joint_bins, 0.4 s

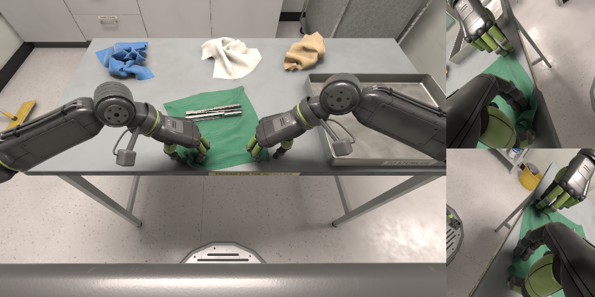R joints 58 52 -68 116 93 -64 -40, 369 -115 844, 1 0 -100, -7 100 0, 30, tips 15 25 124, 24 71 125, 6 70 125, -10 40 65, -21 39 57. L joints 51 49 -62 120 80 -64 -21, 366 88 842, 0 -1 -100, -13 99 -1, 37, tips 15 -21 124, 23 -73 125, 6 -73 125, -10 -40 65, -22 -39 57. Torso joints 372. Base. Head 0 58. Camera 91 0 1326, 53 0 -85, 0 -100 0

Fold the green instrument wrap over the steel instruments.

128 129 129 128 129 128 127 95 128 128 128 128 128 128 128 128 128 128 128 128 128 127 130 127 130 129 129 129 128 127 96 128 127 128 128 128 128 128 129 128 128 128 129 128 128 128 128 128 128 128 128 128
